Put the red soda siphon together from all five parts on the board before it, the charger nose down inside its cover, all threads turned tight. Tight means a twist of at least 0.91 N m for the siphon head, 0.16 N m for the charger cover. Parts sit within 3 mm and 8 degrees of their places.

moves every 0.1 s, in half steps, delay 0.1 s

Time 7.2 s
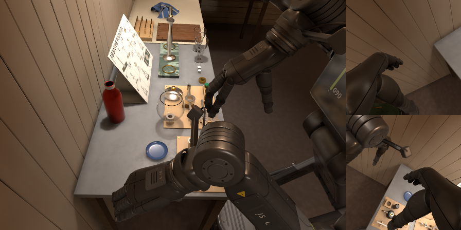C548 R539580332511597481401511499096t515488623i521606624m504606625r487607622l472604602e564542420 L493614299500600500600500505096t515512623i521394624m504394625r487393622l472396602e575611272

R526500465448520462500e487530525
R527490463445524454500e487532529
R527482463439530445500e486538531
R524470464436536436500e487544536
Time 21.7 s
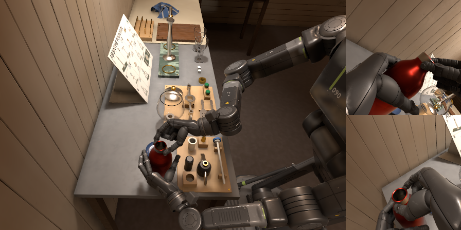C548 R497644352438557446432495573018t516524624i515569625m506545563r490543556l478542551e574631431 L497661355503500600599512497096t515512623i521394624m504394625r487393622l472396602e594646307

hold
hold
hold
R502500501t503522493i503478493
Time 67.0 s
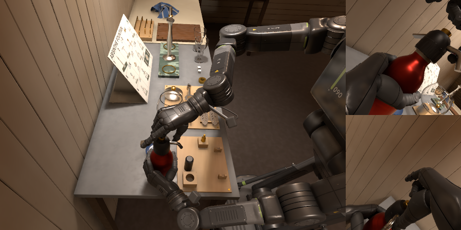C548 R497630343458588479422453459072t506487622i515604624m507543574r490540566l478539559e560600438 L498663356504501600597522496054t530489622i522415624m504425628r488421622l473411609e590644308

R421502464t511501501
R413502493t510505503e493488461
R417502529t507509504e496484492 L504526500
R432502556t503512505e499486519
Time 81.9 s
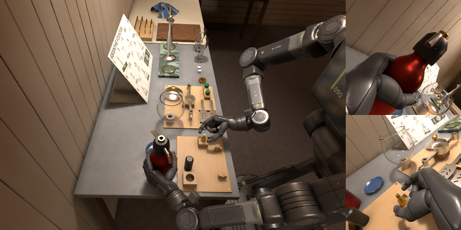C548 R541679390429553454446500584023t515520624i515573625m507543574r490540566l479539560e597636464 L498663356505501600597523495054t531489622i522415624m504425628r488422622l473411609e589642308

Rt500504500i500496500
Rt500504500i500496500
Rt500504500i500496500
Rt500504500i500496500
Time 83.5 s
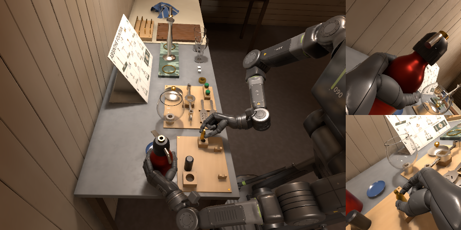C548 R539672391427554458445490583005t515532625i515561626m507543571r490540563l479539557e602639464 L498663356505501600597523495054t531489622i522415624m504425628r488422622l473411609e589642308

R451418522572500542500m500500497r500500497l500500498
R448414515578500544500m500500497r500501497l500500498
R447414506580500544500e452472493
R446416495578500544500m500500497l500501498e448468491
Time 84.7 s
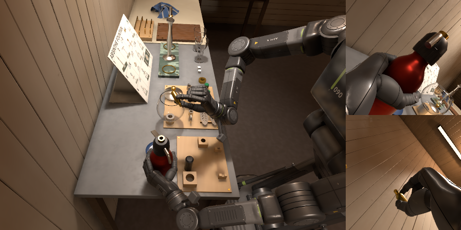C548 R510624385401488504510406468005t515533625i515561626m507545564r490541558l478541552e580622460 L498663356505501600597523495054t531489622i522415624m504425628r488422622l473411609e589642308

R461470428578498542500e458450480
R463482422576498541500e458452474
R466494415576498541500e458454465
R469508410576498541500e460456459
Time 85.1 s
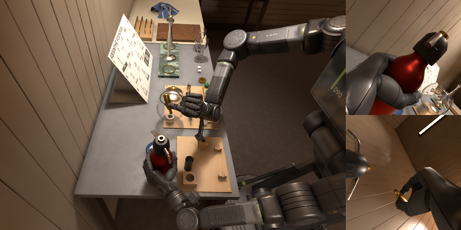C548 R503618370409460490533442426005t515533625i515561626m507545564r490541558l478541552e571613456 L498663356505501600597523495054t531489622i522415624m504425628r488422622l473411609e590643308

R474518409575498540500e462456454
R480522422562500534500
R486520439546500526500
R494514466526500512500
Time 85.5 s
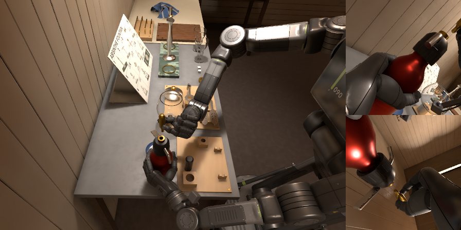C548 R499621353421447468542491410005t515533625i515561626m507545564r490541558l478541552e564605447 L498663356505501600597523495054t531489622i522415624m504425628r488422622l473411609e590643308

L506526496
R498500499503500499500
hold
hold
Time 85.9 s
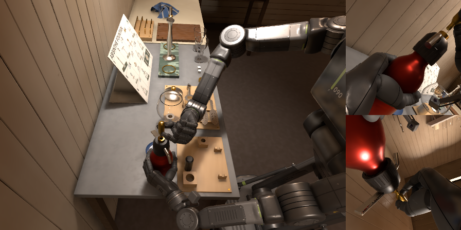C548 R499622350423447464542500409005t515533625i515561626m507545564r490541558l478541552e562603445 L498663356504501600597522495054t531489622i522415624m504425628r488422622l473411609e590643308

R498504499
R497508501501498498500
R499512502
R499512502501500498500
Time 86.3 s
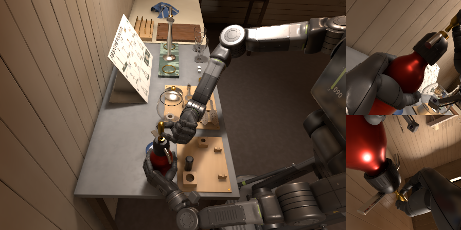C548 R499623351423448463543500410005t515533625i515561626m507545564r490541558l478541552e562603445 L498663356504501600597522495054t531489622i522415624m504425628r488422622l473411609e590643308

R497514501
R498514499
R499514497
R498514499
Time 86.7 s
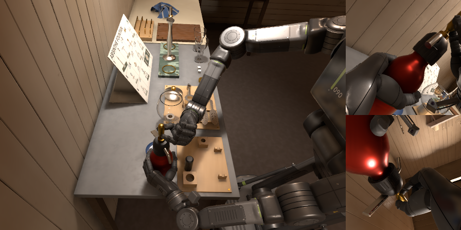C548 R499625351423448463543500410005t515533625i515561626m507545564r490541558l478541552e563604444 L498663356504501600597522495054t531489622i522415624m504425628r488422622l473411609e590643308

hold
R498504499
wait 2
Rt500504499i500496499
Rt501500500i500499500
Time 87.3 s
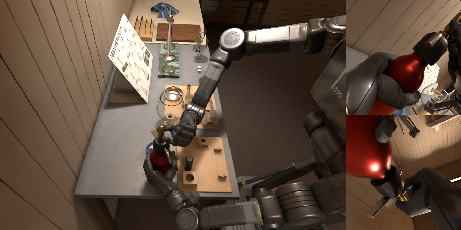C548 R499627351423448463543500410005t515533625i515561626m507545564r490541558l478541552e563606444 L498663356504501600597522495054t531489622i522415624m504425628r488422622l473411609e590643308

Rt500499500i500501500
Rt500498500i500502500
Rt500498500i500502500
Rt500497500i500503500
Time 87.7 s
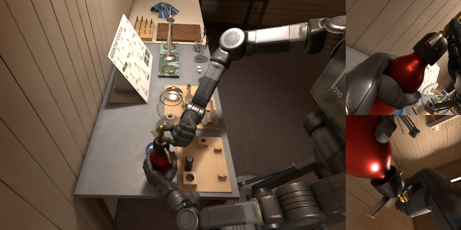C548 R499627351423448463543500410008t515531625i515563626m507545564r490541558l478541552e563606444 L498663356504501600597522495054t531489622i522415624m504425628r488422622l473411609e590643308

Rt500493500i500508500m500500502r500500502l500499502
Rt500488500i500512500l500499504
Rt500485499i500516499m500497505r500499506l500499503
Rt500483499i500517499m499499507
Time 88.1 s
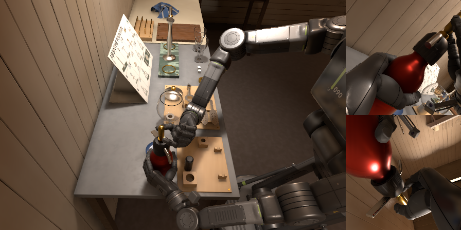C548 R499627351423448463543500410022t515521625i515573626m507544566r490541560l478540555e563606444 L498663356504501600597522495054t531489622i522415624m504425628r488422622l473411609e590643308

Rt500487500r500499505l501500502
Rt500492500m500501504r500500502
Rr500500502
Rl500500502
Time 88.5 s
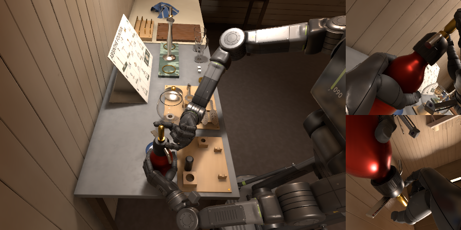C548 R499627351423448463543500410044t515507625i515587625m506543573r490540565l479540557e563606444 L498663356504501600597522495054t531489622i522415624m504425628r488422622l473411609e590643308

Rm500500501
hold
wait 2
R509498503499500497500l501499501
R529494513
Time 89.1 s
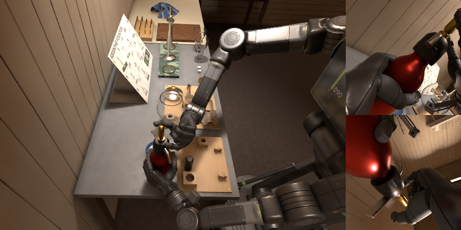C548 R499627351423448463543500410044t515506624i515587625m506543574r490540566l478540559e563606444 L497663356504501600597522495054t531489622i522415624m504425628r488422622l473411609e590643308

R541494515484512486500
R538492508459530466500
R533496497441542446500e534584494
R527496495435548440500e533588469
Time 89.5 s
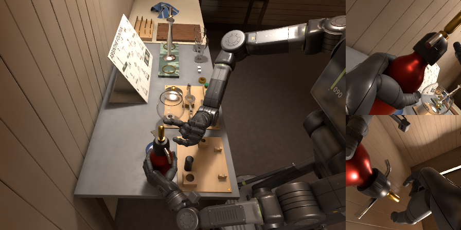C548 R506626354412457483529478407044t515506624i515587625m506543574r490540566l479539560e567610449 L498663356504501600597522496054t531489622i522415624m504425628r488422622l473411609e590643308

R527500495435550440500e531586450
R525504496433550439500e531582433
R523510500433550439500e531576417
R523514502432550441500e532566409
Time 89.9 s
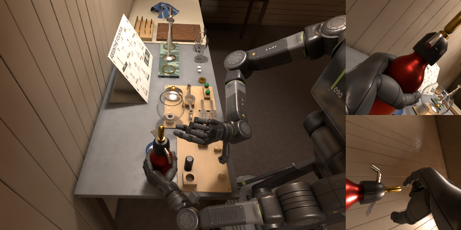C548 R511627355403499525481435426044t515506624i515587625m506543574r490540566l479539560e573627441 L498663356504501600597522495054t531489622i522415624m504425628r488422622l473411609e590643308

R523522502432550441500e532558403
R520528503433550439500e534548402
R519538507433550439500e535540404
R516546508435550440500e535530411
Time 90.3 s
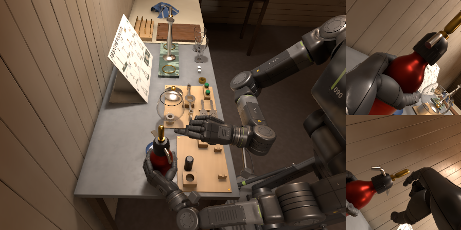C548 R517634357427553543434430473044t515506624i515587625m506543574r490540566l479539560e579639423 L498663356504501600597522495054t531489622i522415624m504425628r488422622l473411609e590643308

R512562509435550440500e521512431
R507574509435550440500e495490462
R505586510438548443500e480480490
R502598511441544446500e493496502
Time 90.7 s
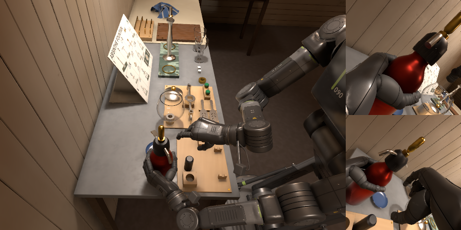C548 R521649358470592527411463527044t515506624i515587625m506543574r490540566l479539560e583642409 L498663356504501600597522495054t531489622i522415624m504425628r488422622l473411609e590643308

R501596509454534457500e505506508
R500584506468524471500e511512510
R497554503482512485500e508508507
R497528501
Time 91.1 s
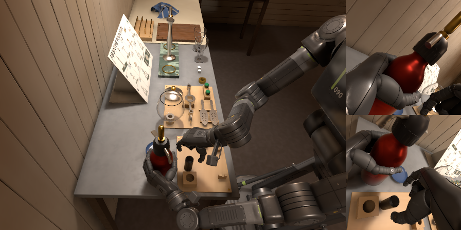C548 R523667359499600502414498552044t515506624i515587625m506543574r490540566l479539560e583642410 L498663356504501600597522496054t531489622i522415624m504425628r488422622l473411609e590643308

hold
R498500499500500500500
hold
R498502499t500502500i500496500
R499514502t500505500i500493500
R499528502
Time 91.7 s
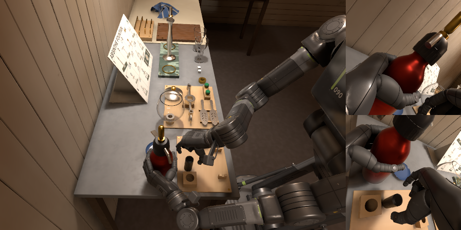C548 R523669359500600500415500552044t515506624i515586625m506543574r490540566l479539560e584643411 L498663356504501600597522496054t531489622i522415624m504425628r488422622l473411609e590643308

R499538504t500504500i500494500
R499536502t500504500i500495500
R499522502t500504500i500495500
Ri500496500
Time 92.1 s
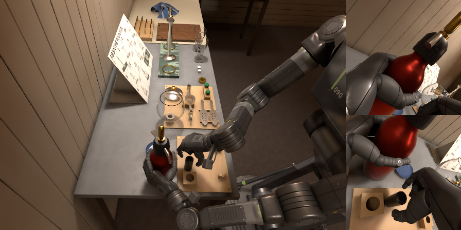C548 R523675360500600500415500552034t515511624i515578625m506543574r490540566l479539560e586644411 L498663356504501600597522496054t531489622i522415624m504425628r488422622l473411609e590643308

Rt500504500i500496500
Rt500504500i500496500
Rt500504500
Rt500504500i500496500
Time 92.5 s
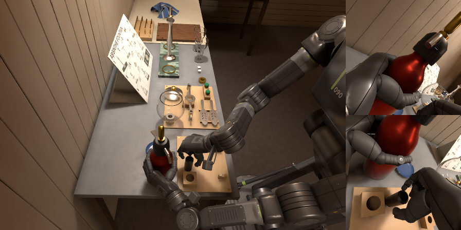C548 R523676360500600500415500552026t515517624i515572625m506543574r490540566l479539560e587645411 L498663356504501600597522496054t531489622i522415624m504425628r488422622l473411609e590643308

Rt500504500
Rt500505500i500497500
Rt500505500i500497500
Rt500505500i500497500
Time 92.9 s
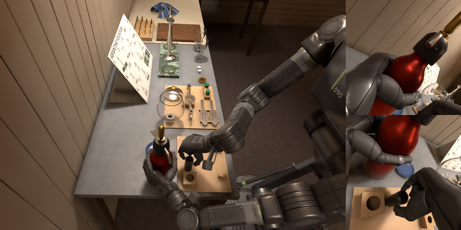C548 R523676360500600500415500552020t515522624i516569625m507543574r490540566l479539560e587645411 L498663356504501600597522496054t531489622i522415624m504425628r488422622l473411609e590643308

Rt500505500i500497500
R497498501t499500500i500501500
R496478505500494500500t500505499i500495499m500500499r500500499l500501499
R494450511500484500500t501511497i501489497m500500497r500500497l500500498
